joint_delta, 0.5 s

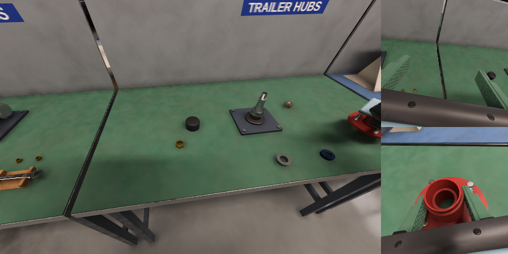R joints 90 69 -61 83 25 -72 -102, 610 -665 82, 47 -70 -54, -83 -56 -1, 58. L joints 12 74 89 134 -83 92 27, 331 443 390, 92 -9 -38, -9 -100 2, 110. Torso joints 375. Base. Camera 208 0 428, 70 2 -71, 2 -100 0

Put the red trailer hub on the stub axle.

R555499494661534452448490 L501496501500501502497500 B500500500
